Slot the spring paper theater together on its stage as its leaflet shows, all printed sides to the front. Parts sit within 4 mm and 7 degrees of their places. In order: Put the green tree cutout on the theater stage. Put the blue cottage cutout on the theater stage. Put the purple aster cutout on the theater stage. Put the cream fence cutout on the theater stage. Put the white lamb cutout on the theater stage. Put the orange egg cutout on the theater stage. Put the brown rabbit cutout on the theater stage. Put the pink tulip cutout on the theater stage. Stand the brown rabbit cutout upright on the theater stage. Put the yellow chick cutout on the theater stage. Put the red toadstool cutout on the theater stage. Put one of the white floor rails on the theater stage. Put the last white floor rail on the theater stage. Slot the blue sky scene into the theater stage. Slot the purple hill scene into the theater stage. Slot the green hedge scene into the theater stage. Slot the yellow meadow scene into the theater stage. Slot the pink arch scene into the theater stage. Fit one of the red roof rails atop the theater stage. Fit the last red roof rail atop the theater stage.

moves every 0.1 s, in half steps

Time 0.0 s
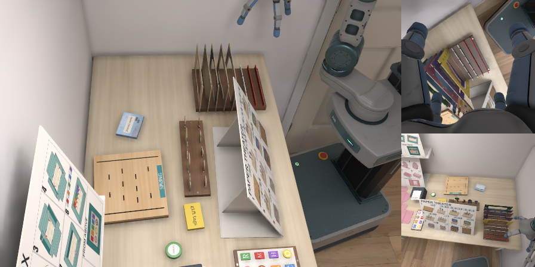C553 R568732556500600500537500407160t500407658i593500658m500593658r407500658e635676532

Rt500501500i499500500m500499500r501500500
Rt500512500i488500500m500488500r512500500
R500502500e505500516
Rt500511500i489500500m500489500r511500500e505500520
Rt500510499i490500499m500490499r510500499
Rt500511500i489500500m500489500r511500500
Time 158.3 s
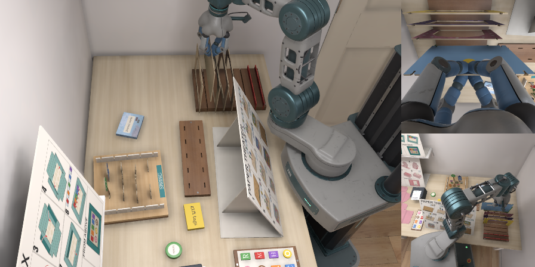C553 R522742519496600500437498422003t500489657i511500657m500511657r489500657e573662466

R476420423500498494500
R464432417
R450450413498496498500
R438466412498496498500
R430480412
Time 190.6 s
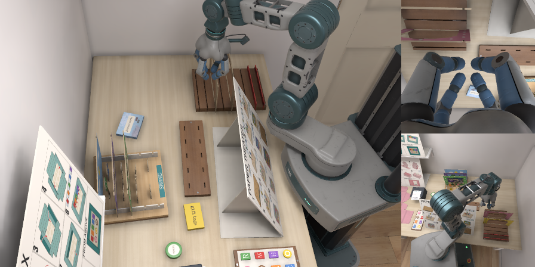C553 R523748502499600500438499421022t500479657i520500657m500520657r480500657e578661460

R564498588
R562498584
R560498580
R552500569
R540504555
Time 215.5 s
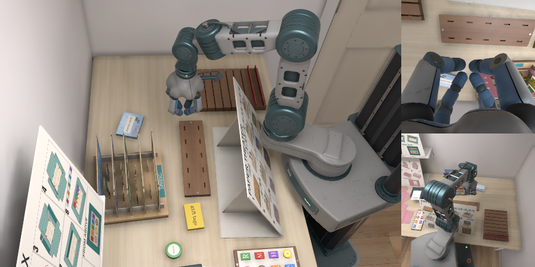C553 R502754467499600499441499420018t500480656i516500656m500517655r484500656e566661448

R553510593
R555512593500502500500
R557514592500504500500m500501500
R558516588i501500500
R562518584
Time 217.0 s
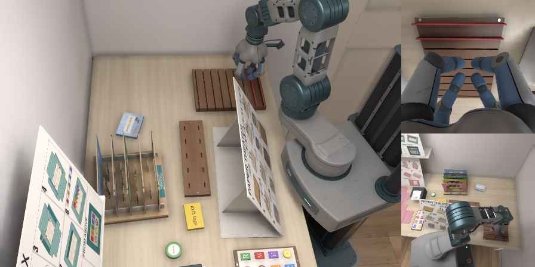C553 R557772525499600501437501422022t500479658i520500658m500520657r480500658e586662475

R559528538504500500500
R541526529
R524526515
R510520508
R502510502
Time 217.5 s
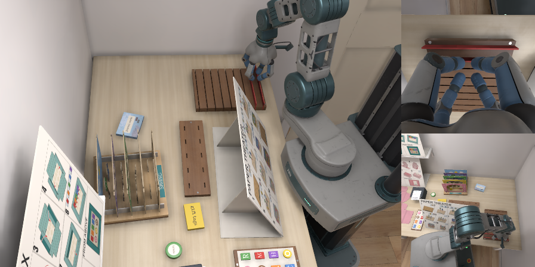C553 R567779531499600503437502422022t500479658i520500658m500520657r480500658e588663483

R500502500
hold
hold
R512516500
R524532501502500500500
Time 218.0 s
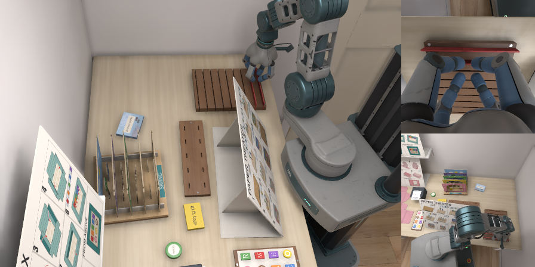C553 R568780531500600503437502422022t500479658i520500658m500520657r480500658e588663484

R530540501
R528538501
R518534499
R506530500t500506500i495500500m500495500r505500500
R500520500
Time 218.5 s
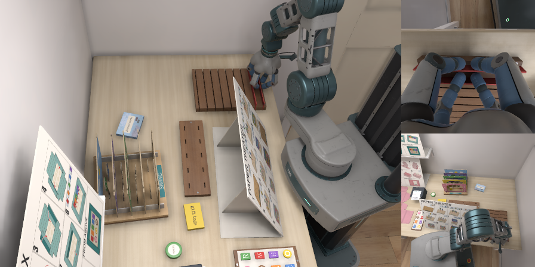C553 R573790532499600504437503422021t500480658i520500658m500520657r480500658e587665492

R500510500t500506500i495500500r506500500
R500504500t500506500i495500500m500495500r506500500
Rt500506500i495500500m500495500r506500500
Rt500501499i495500500m500495500r501500499
Rt500505498i495500498m500495498r506500497
Rt500512493i484500491m500485491r518500490
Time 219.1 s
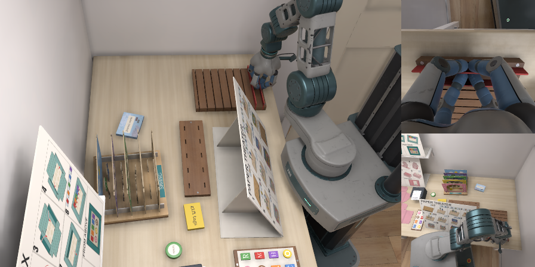C553 R573792532500600504437503422008t500487659i513500658m500514658r486500658e587666493

Rt500520489i475500483m500475483r528500483
R500498500t500521487i472500480m500472481r530500480
R500484500m500474482
R500468500
R496446496t500519488i474500482
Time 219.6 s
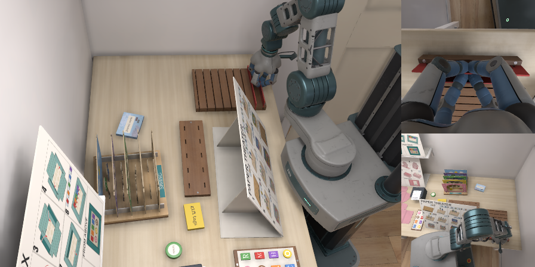C553 R573789532500600504437503422003t500489657i511500657m500512657r489500657e588664490

R488428492r528500481
R476414483498500498500
R463406475496498498500
R453404467496494500500
R449408463496490500500
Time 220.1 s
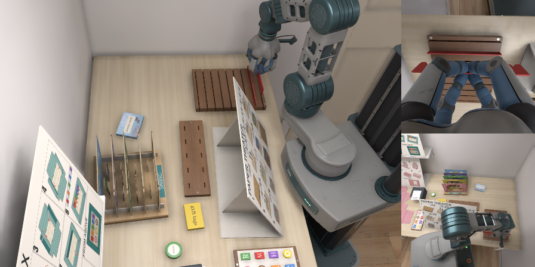C553 R566766527500600503438502421003t500489657i511500657m500511656r489500657e592661470

R447410459494484498500
R443412458494478498500
R441416454496472500500
R441418450498468500500
R439422448498464500500
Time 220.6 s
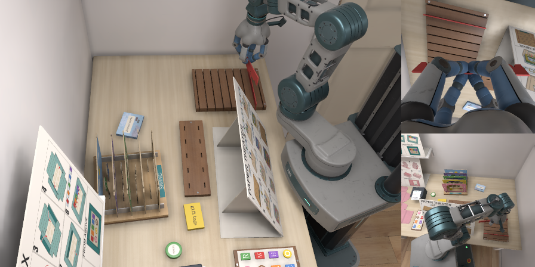C553 R551743515500600501456501410003t500489657i511500657m500511656r489500657e594662458

R436428446498462500500
R436436444498462500500
R438444442498462500500
R440454440498462500500
R440462438498462500500
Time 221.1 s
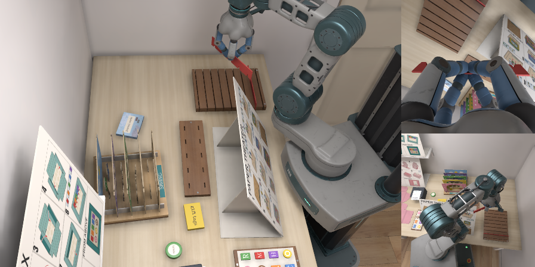C553 R535726500500600500489500401003t500489657i511500657m500511656r489500657e592662455

R440472432500460500500
R440482428500460500500
R440490424500462500500
R440496420500462500500
R440504416500462500500
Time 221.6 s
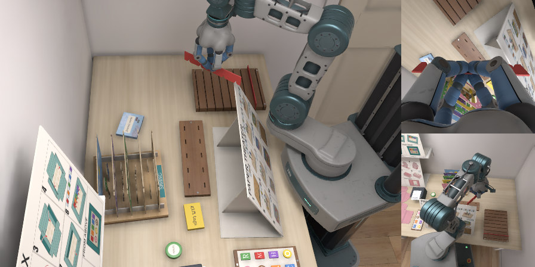C553 R521722482500600500521500402003t500489657i511500657m500511656r489500657e586661454

R437508412500462500500
R437512410498464500500
R439516408498466500500
R441520408500468502500
R441524408500468502500
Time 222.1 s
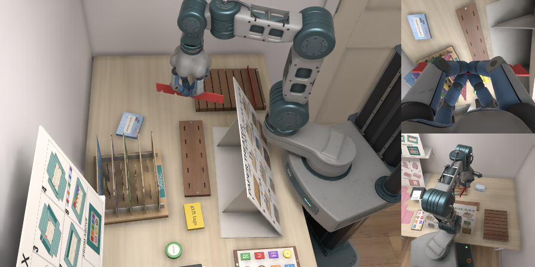C553 R503725456500600500555500417003t500489657i511500657m500511656r489500657e574661450

R441526408498470500500
R441526410498472500500
R441528410500476502500
R443530408500478504500i474499481m499474482r528499480
R445532407498480504500i474499481m499474482r528499480
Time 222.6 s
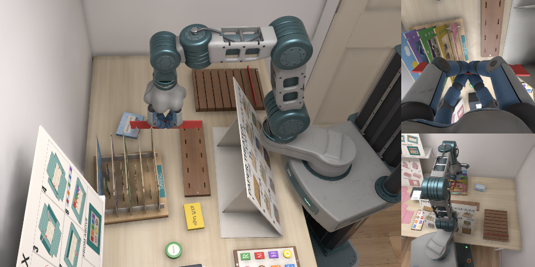C553 R487733431500600501574500433003t500489657i511500657m500511656r489500657e558663441

R445532409498482502500i474499482m499474482r528499481
R443532410500488504500i474499482m499474482r528499481
R443534410500492504500i474499482m499474482r528499481
R450534413498496504500i474499482m499474482r528499481
R452534421498500506500i474499482m499474482r528499481
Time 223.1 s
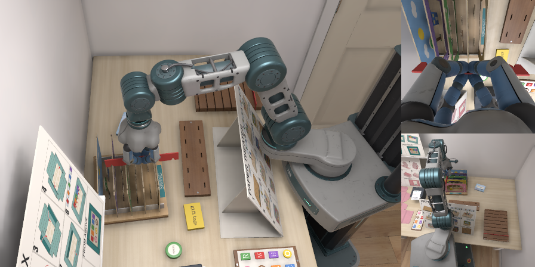C553 R473742407499600500581501441003t500489657i511500657m500511656r489500657e542669428

R460532433i474499482m499474482r528499481
R469530447500500504500i474499482m499474482r528499481
R479528471i474499482m499474482r528499481
R490524488i474499482m499474482r528499481
R498514496i474498482m499474482r528498481
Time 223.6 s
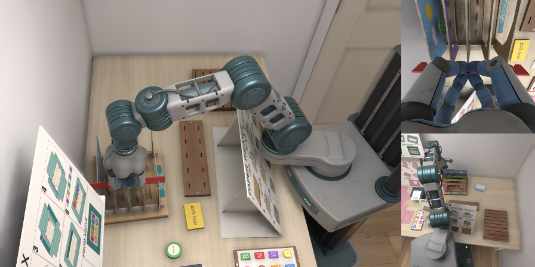C553 R465750395496600500581503441003t500489657i511500657m500511656r489500657e535674420

Ri474498482m499474482r528498481
Ri474498482m499474482r528498481
Ri474498482m498474482r528498481
R500500502500500502500i474498482m498474482r528498481
R498500504500498506500i474498482m498474482r528498481
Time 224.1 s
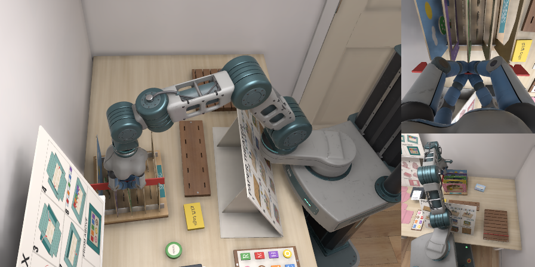C553 R465751395495600500581504441003t500489657i511500657m500511656r489500657e535674420

R498502508498496510500i474498482m498474482r528498481
R498502508498496510500i474498482m498474482r528498481
R500504506i474498482m498474482r528498481
R500506502500500502500i474498482m498474482r528498481
R500508500i474498482m498474482r528498481
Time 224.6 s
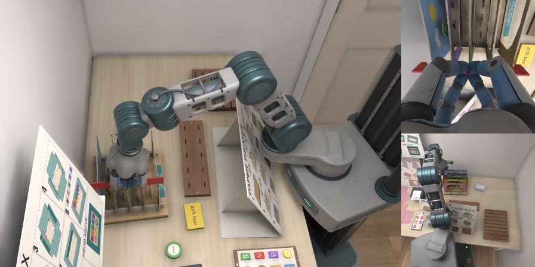C553 R465752396489599499582508443003t500489657i511500657m500511656r489500657e538672422

R500508500i474498482m498474482r528498481
R500508500t499518489i474498482m498474482r528498481
R504506500i474498482m498474482r528498481
R506502502i474498482m498474482r528498481
R506504502i474498482m498474482r528498481
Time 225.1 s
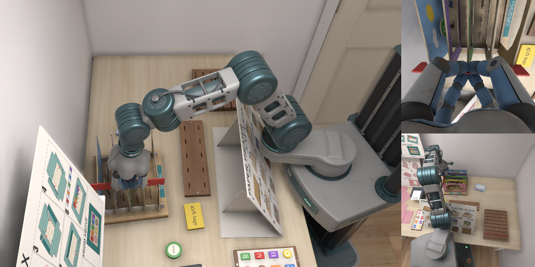C553 R466753397489599499582508443003t500489657i511500657m500511656r489500657e538672422

R502506500i474498482m498474482r528498481
R498506498500500496500t499518489i474498482m498474482r528498481
R496504498500500494500t499518489i474498482m498474482r528498481
R492502500502500494500t499518489i474498482m498474482r528498481
R494502498502500494500t499518489i474498482m498474482r528498481
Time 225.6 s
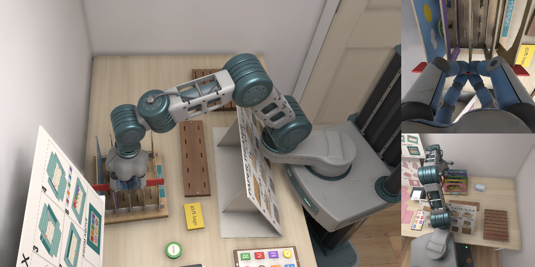C553 R465754397493600500582505443003t500489657i511500657m500511656r489500657e536674421

R498500492t499518489i474498482m498474482r528498481
R500502490500500498500t499518489i474498482m498474482r528498481
R502504494t499518489i474498482m498474482r528498481
R500506498t499518489i474498482m498474482r528498481
R500508500t499518489i474498482m498474482r528498481
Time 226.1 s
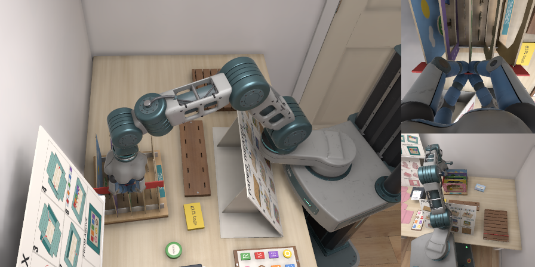C553 R465756395495600500582504443003t500489657i511500657m500511656r489500657e534675420

R500508502t499518489i474498482m498474482r528498481
R500508500t499518489i474498482m498474482r528498481
R500510500t499518489i474498482m498474482r528498481
R500510500t499518489i474498482m498474482r528498481
R500508500t499518489i474498482m498474482r528498481
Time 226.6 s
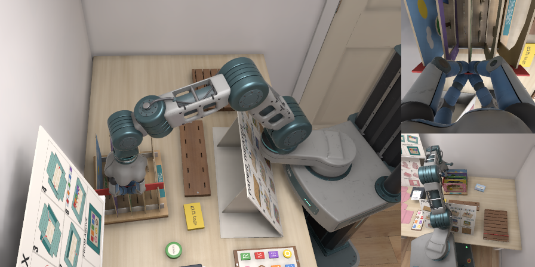C553 R465758395495600500582504443003t500489657i511500657m500511656r489500657e534675419

Rt499518489i474497482m498474482r528498481
Rt499518489i474497482m498474482r528497481
Rt499518489i474497482m498474482r528497481
Rt499518489i474497482m498474482r528497481
Rt499514492i480498487m498480487r522498486
Rt500505497i493499496m499493496r508499496
R500500500t500499500i501500500m500501500r499500500
Rt500497500i503500500m500503500r497500500
Rt500495500i505500500m500505500r495500500
Rt500494500i506500500m500506500r494500500
Rt500494500i506500500m500507500r494500500
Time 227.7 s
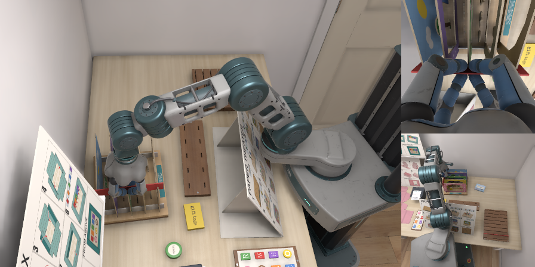C553 R465758395495600500582504443014t500484657i516500657m500516657r484500657e534675419

Rt500497500i503500500m500502500r497500500
Ri500500501r499500500
Rt500501500m500499501r501500500
R500496500t500499500i501500500m500501501r499500500
R500482500
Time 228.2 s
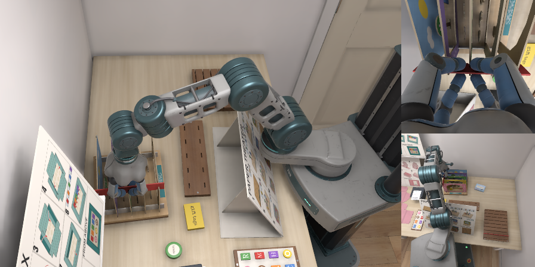C553 R465757395495600500582504443020t500481657i519500658m500519658r481500657e534675419

R502468504
R508468518i501500500m500501500
R517474538500502498500
R528486561500506494500
R536494579500510494500
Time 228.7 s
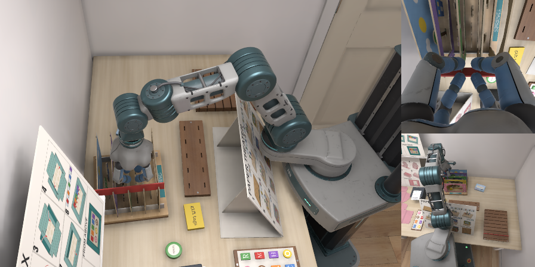C553 R468751402496600500581503441022t500480657i520500657m500520658r480500657e538672424

R543500591500518494500
R547504597500526494500
R549508599500532496500
R549508599500536498500
R549508599500536498500
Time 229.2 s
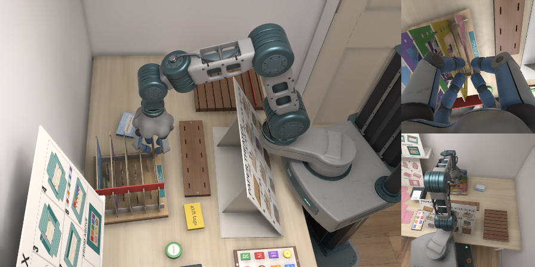C553 R482753430499600500562500421022t500480657i520500657m500520658r480500657e549666438

R547510595500536498500
R547512593500538498500
R547510591502538498500e539490543
R547510589502538500500e537492541
R546512589500538500500e535494533
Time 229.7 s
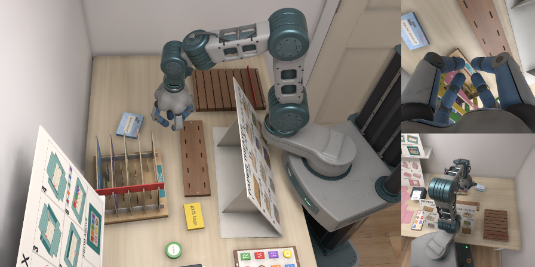C553 R493755452500600500534500406022t500480657i520500657m500520658r480500657e560663450

R548512589500538498500
R548512587500536498500
R548514587500536500500
R550514585500538500500
R552514583502538498500
